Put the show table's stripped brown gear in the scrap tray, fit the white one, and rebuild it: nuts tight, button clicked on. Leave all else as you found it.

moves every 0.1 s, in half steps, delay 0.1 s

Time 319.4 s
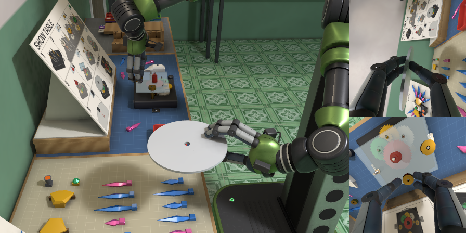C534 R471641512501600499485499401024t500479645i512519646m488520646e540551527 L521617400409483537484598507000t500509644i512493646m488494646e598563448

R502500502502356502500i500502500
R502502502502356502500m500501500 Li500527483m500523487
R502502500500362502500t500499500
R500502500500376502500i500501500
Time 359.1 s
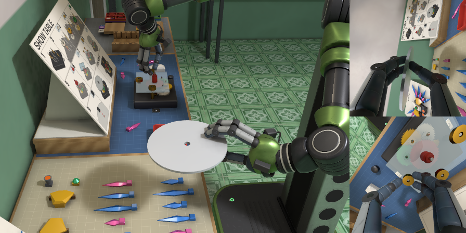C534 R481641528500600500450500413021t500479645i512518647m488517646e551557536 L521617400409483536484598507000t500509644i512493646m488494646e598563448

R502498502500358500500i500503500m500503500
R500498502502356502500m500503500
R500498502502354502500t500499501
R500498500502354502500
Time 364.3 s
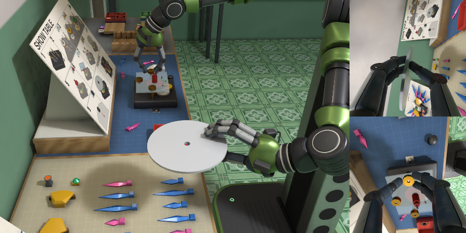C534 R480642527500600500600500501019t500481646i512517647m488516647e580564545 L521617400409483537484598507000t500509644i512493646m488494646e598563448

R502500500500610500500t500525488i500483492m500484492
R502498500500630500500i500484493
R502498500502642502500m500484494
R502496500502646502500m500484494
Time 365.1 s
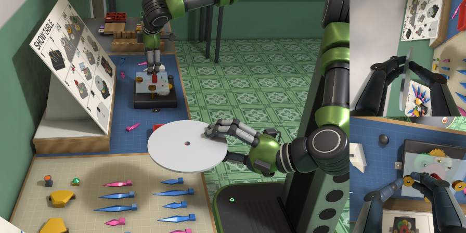C534 R481642528499600499520499402014t500483645i512514646m488515646e563561539 L522617400409483536484598507000t500509644i512493646m488494646e598563448

R502496500501634496500
R502496500501620496500
R502496500500590498500
R502496500500560498500t500517493i500488496m500487495
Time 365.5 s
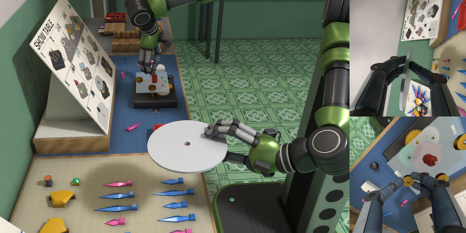C534 R481642528499600500446499416014t500483645i512514646m488515646e550557536 L521617400409483536484598507000t500509644i512493646m488494646e598563448

R502494502500524498500t500506498i500496499m500495499
R502494502500492498500t500499500i500501500m500501500
R502494502500454500500t500498500i500502500m500502500
R502494502500420500500t500497499i500502499m500503499
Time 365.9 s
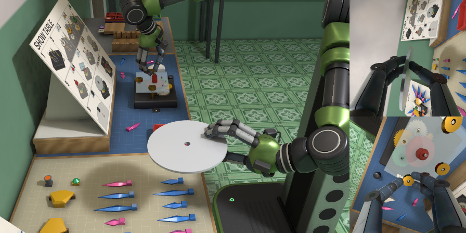C534 R481642528500600500429500430017t500482645i512516647m488516647e547556536 L521617400409483536484598507000t500509644i512493646m488494646e598563448

R502496502500392500500t500497499i500502499m500503499
R502496500500372500500i500502499m500503500
R502498500500362500500t500499500i500503500m500503500
R502498500502356500500t500499501m500503501
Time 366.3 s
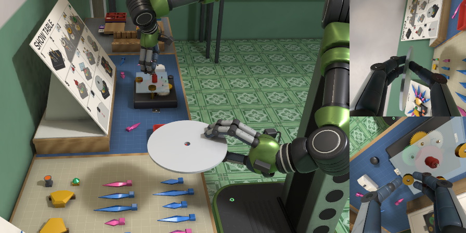C534 R481641528500600499475499403023t500479644i512519646m488519646e555559537 L521617400409483536484598507000t500509644i512493646m488494646e598563448

R502498502502356502500
R502498502502356502500t500499501i500502501
R502500500500356502500
R500502500500356502500
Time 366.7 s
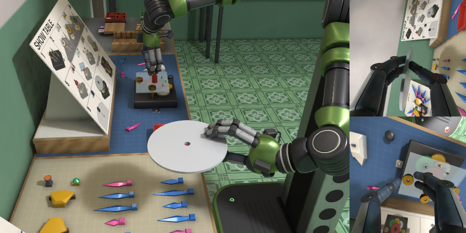C534 R481641528501600500555499416026t500477645i512521646m488521647e568562541 L521617400409483537484598507000t500509644i512493646m488494646e598563448

R500502500499366504500
R498502500499382504500t500504500i500496500m500495500
R498500500497412505500t500505500i500495500m500494500
R498500502497442503500t500505500i500495500
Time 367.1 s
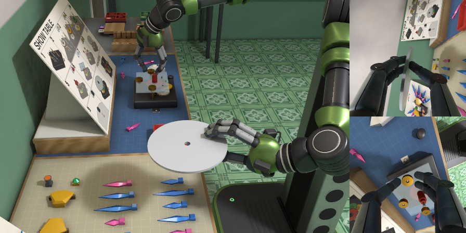C534 R481641527502600501596498472027t500477645i512522647m488522647e578564545 L521617400409483537484598507000t500509644i512493646m488494646e598563448

R500498502497468503500t500501500i500495500m500494500
R502498500500486502500t500499500i500494500m500499500
Rt500505498i500496498m500495498
Rt500514495i500490496m500489496
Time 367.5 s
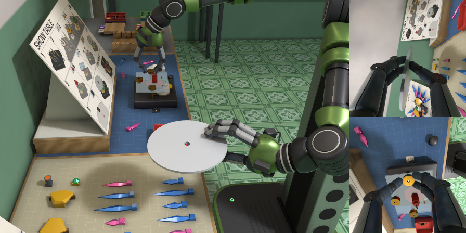C534 R480642527500600500600500505019t500481646i512517647m488516648e580564545 L521617400409483537484598507000t500509644i512493646m488494646e598563448

Rt500521491i500485493m500484493
Rt500516494i500488495m500487495
R502498502500504500500
R502498502500514500500t500514494i500487495
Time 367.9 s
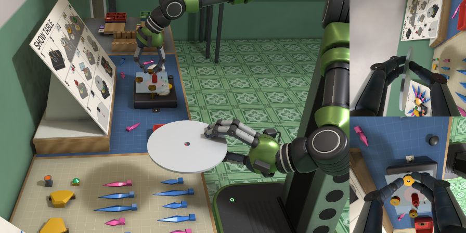C534 R480642527500600500600500506014t500484645i512516646m488515646e580564545 L521617400409483536484598507000t500509644i512493646m488494646e598563448

R503498503500536500500
R503498503500566500500t500517493i500486494m500486494
R503498503500596500500t500516494i500487495m500487495
R503498503500622500500t500518492i500486494m500486494
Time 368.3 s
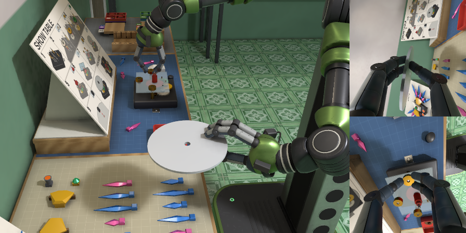C534 R480642527501600500599499488014t500483645i512515646m488514646e579564545 L521617400409483536484598507000t500509644i512493646m488494646e598563448

R503498503502636500500t500520490i500484493m500484493
R504498501502644500500t500522490
R504498501504646501500t500521490m500484493
R506498501502646500500
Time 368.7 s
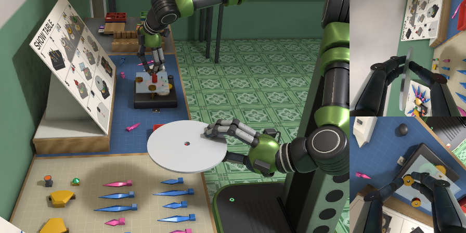C534 R480642527501600499567499425014t500483644i512515646m488514646e571563542 L521617400409483537484598507000t500509644i512493646m488494646e598563448

R506498501502646500500
R504498501502646498500
R504496499503640497500
R504496499501630496500
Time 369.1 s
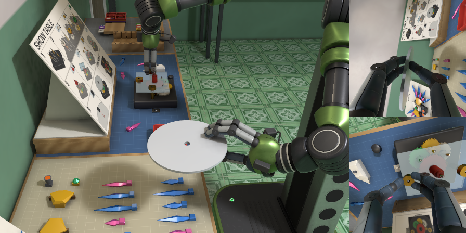C534 R481642528499600499489499401014t500484644i512515646m488514646e558560537 L521617400409483537484598507000t500509644i512493646m488494646e598563448

R504496499500606498500
R504496501500576498500
Rt500511496i500491497m500492497
R504496501498508498500t500499500i500499500m500499500
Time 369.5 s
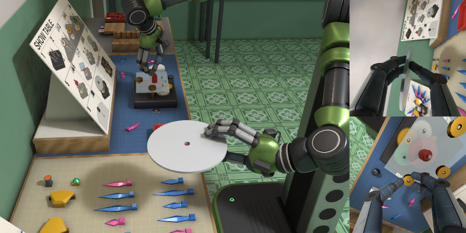C534 R481642528499600500432500427014t500484644i512515646m488514646e548556536 L521617400409483537484598507000t500509644i512493646m488494646e598563448

R504494501498472498500t500498500i500501500m500501500
R502494500500436500500t500498500i500502500m500502500
R502494500500404500500t500497499i500503499m500503499
R502496500500380500500t500498500
